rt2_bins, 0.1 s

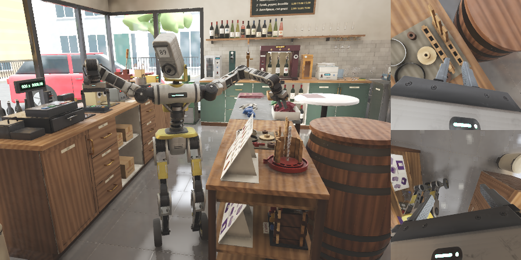R 303 -453 376, 0 0 -100, 0 -100 0, 110. L 164 686 280, -20 48 -85, 92 39 0, 30. Base. Camera 1791 -193 645, -94 17 -28, 18 98 -2

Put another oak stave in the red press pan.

0 128 128 128 128 128 128 0 115 139 121 128 128 149 186 128 128 128
